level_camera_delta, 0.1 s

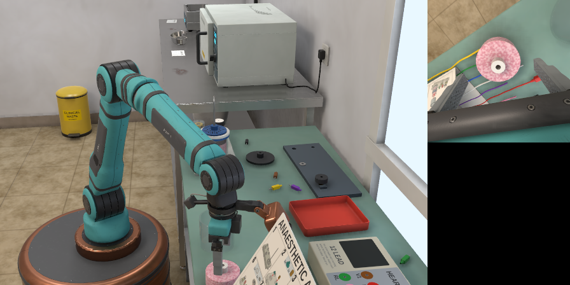R 14 762 1009, 0 100 0, 19 0 98, 110. Base. Camera 849, 0 41 91, 100 1 0

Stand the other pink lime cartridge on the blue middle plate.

R501510499500499500497 B500500500
